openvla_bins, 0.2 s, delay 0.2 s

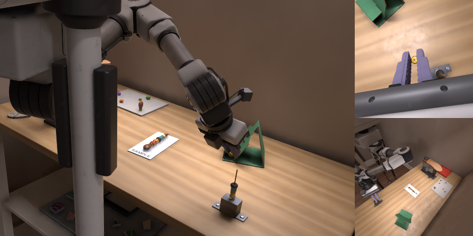R 134 77 903, 35 57 74, 72 34 -60, 12. Base. Camera 572, 9 -91 -41

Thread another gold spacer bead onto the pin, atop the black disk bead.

131 132 121 127 129 128 0 128 128 128
